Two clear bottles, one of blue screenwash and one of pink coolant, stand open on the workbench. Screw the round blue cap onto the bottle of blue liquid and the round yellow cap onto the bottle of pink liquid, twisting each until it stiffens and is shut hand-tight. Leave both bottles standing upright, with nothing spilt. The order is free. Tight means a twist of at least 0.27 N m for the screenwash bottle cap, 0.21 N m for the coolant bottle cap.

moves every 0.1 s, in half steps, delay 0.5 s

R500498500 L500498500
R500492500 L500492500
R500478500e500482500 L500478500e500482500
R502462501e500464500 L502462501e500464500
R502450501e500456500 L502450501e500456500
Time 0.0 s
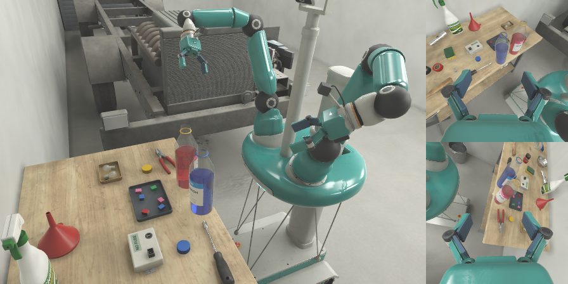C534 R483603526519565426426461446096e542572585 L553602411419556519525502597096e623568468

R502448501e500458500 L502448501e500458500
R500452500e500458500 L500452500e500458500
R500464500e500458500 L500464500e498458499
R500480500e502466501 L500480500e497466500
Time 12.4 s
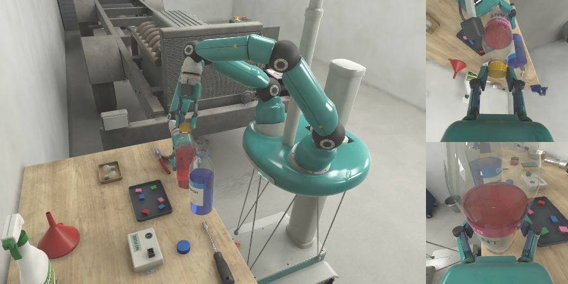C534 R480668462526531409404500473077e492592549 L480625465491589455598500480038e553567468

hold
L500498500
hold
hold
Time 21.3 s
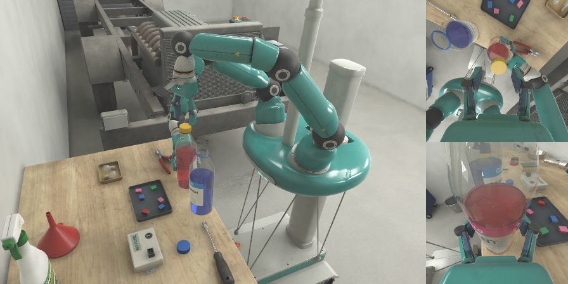C534 R480668462526531409404500473075e492592549 L479616461499600500423500564059e550571457

R486492499 L503510430500420500500
R486494499 L503518430500422500500
R486494499 L504526433500422500500
R487494500 L504534436498422499500
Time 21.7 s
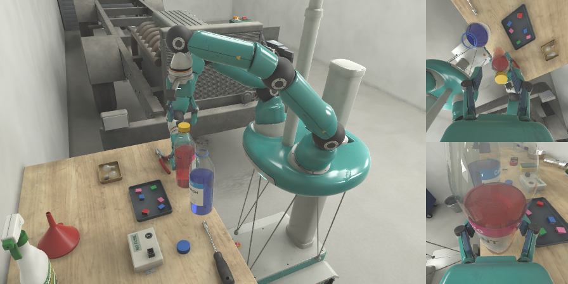C534 R479666461526532409404500473075e493591549 L479610445500600501401500513059e547575452

R493498499 L504540439498422499500
R497504500 L507546441499422502500
R499504502 L508550444499422502500
R502500501 L508552447500422500500
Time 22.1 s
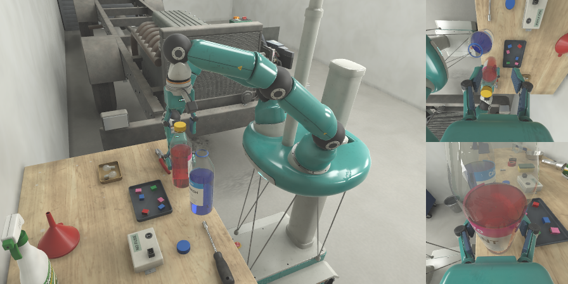C534 R475666460526532409404500473075e492593548 L479613430500600500411500455059e545580446

L508558450500422500500
R502496501 L508560450499422502500
L508558452499422502500
L507560454500422500500
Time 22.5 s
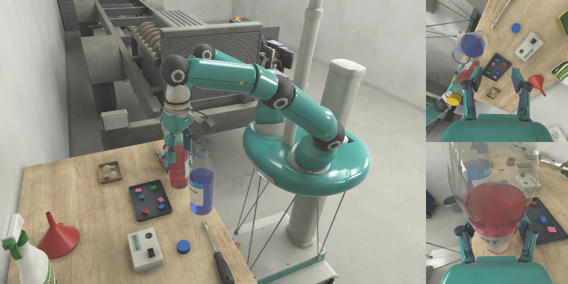C534 R473667460526532409404500473075e491594548 L480622416500600500450500413059e546583439

L506564455500422500500
L506570458500422500500
L508580462499428502500
L506590468499436502500
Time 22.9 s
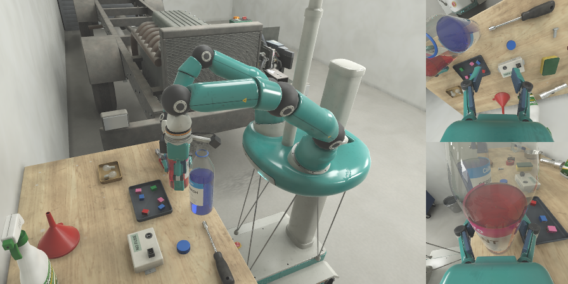C534 R473668460526532409404500473075e491595548 L481635405500600500507500400059e548585432

L504590483500454500500
L502582494500474500500
L502560501497488500500
L503536503
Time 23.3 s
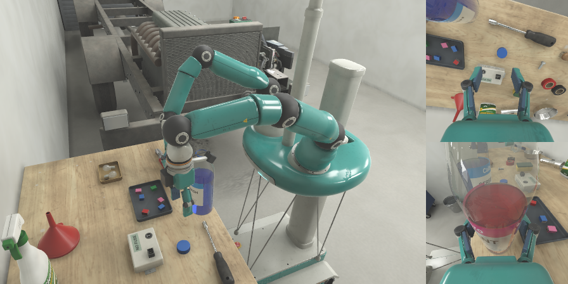C534 R473668460526532409404500473075e491595548 L482650395500600501561500421059e547591426

L502512501
hold
hold
hold
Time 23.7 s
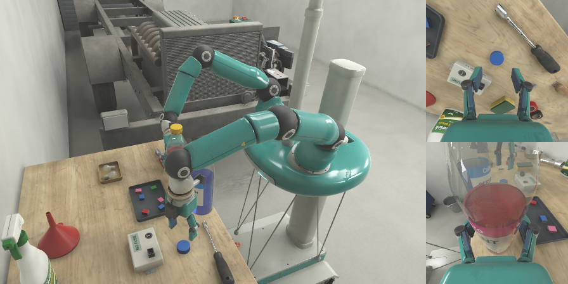C534 R473668460526532409404500473075e491595548 L483670390500600501584500447059e546598422

hold
hold
L504496501
hold
